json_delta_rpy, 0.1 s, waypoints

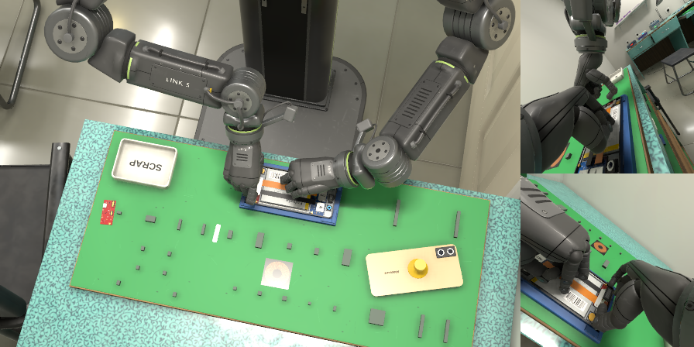R 414 51 41, 1 14 -99, 100 3 1, 21, tips 13 16 91, 14 63 92, 5 36 62, -8 34 56, -18 33 50. L 390 111 37, 2 -39 -92, -29 88 -38, 0, tips 17 -37 67, 14 -42 105, 5 -36 63, -8 -34 55, -19 -33 50. Base. Camera 871 203 1462, -32 -10 -94, -22 98 -3

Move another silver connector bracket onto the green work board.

{"right": {"position": {"x": 1.5, "y": 2.4, "z": -12.0}, "rotation": {"roll": -0.5, "pitch": 0.4, "yaw": 0.4}, "thumb": {"thumb_x": 0.1, "thumb_y": 0.1, "thumb_z": 0.2}, "index": {"index_x": -0.5, "index_y": 0.1, "index_z": 0.1}, "middle": {"middle_x": 0.0, "middle_y": -0.4, "middle_z": -0.7}, "ring": {"ring_x": 0.0, "ring_y": 0.0, "ring_z": 0.1}, "little": {"little_x": 0.2, "little_y": 0.0, "little_z": 0.1}}, "left": {"position": {"x": 0.6, "y": -2.4, "z": -5.0}, "rotation": {"roll": -0.1, "pitch": 0.0, "yaw": 0.6}, "thumb": {"thumb_x": 1.2, "thumb_y": -1.3, "thumb_z": 0.5}, "index": {"index_x": -2.0, "index_y": -9.5, "index_z": 1.0}, "middle": {"middle_x": 0.0, "middle_y": 0.0, "middle_z": -0.1}, "ring": {"ring_x": 0.0, "ring_y": 0.0, "ring_z": -0.1}, "little": {"little_x": 0.5, "little_y": 0.3, "little_z": 0.7}}, "base": {"forward": -0.3, "left": 0.0, "turn_left": 0.0}}
